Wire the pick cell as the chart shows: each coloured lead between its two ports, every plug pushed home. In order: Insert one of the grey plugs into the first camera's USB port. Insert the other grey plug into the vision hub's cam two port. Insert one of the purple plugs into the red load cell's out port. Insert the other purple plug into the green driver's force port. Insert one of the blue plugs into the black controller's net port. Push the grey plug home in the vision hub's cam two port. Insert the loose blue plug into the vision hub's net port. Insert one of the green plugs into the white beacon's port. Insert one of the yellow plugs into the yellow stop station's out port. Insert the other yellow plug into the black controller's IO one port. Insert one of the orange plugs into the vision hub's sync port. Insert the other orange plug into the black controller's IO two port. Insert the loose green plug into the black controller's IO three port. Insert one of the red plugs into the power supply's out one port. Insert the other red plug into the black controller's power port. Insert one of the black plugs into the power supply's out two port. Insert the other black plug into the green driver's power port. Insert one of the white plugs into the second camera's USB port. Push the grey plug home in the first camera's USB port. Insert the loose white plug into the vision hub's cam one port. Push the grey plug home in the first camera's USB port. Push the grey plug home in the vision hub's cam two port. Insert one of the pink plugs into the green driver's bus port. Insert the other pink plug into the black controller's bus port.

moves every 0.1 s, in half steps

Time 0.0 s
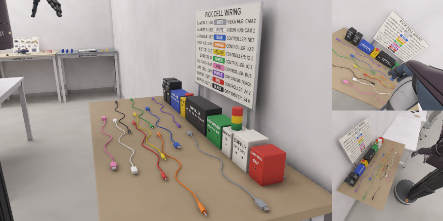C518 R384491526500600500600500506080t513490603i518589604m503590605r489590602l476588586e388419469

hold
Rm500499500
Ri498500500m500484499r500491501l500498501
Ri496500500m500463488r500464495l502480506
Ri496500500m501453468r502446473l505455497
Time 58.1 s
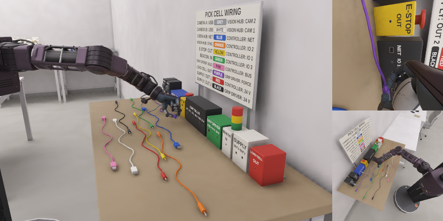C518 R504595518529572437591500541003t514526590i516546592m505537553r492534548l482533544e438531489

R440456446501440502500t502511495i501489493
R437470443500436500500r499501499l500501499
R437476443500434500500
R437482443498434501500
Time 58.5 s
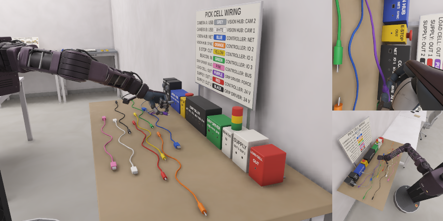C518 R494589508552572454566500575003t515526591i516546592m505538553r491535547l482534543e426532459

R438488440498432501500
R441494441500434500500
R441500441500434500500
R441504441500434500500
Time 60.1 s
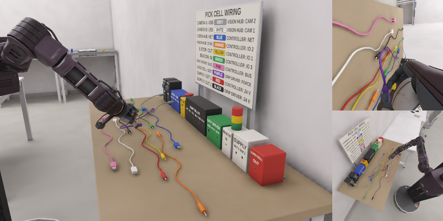C518 R469592484567572519472500596003t515526591i515546592m505538553r491536547l481535543e405510440

B498495500
B496488500
B493479500
B491471500
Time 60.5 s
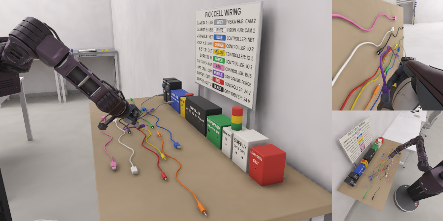C518 R473592480567572519472501596003t515526591i516546592m505538553r491536547l481535543e408510437

B488463500
B486457500
B484452499
B482446499
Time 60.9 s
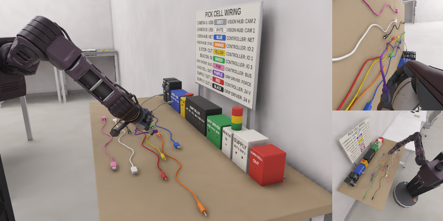C518 R486592465567572519473501596003t515526591i516546592m505538553r491536547l481535543e420510423

B481443500
B480441500
B480438500
B480438499
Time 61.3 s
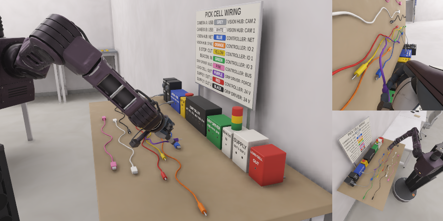C518 R503592445567572519473500596003t515526591i516546592m505538553r491536547l481535543e437510404

B480439500
B481443500
B482445500
B484450499
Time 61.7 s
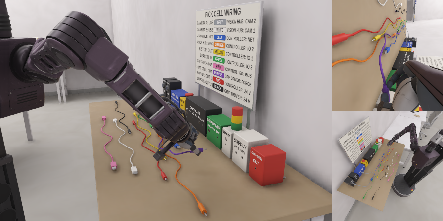C518 R519592427567572519473500596003t515526591i516546592m505538553r491536547l481535543e453510385

B485455499
B487462500
B490470500
B493477500
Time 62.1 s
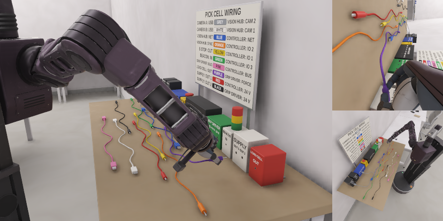C518 R530592415567572519473500596003t515526591i516546592m505538553r491536547l481535543e464510372

B495486500
hold
hold
hold
